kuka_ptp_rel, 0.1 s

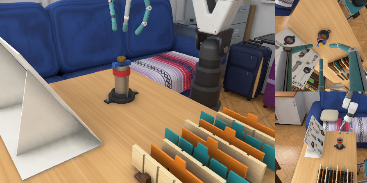R joints 122 38 -104 118 -83 74 152, 463 -37 230, 28 11 -95, -30 95 2, 69, tips 0 -41 199, 35 20 199, -35 21 200. Torso joints 316. Camera 946 563 391, -60 -67 -44, -75 66 2

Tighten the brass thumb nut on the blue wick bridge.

PTP_REL {A1 0.11, A2 0.01, A3 -0.03, A4 0.41, A5 -0.44, A6 -0.09, A7 0.47}
GRIP(69.3)
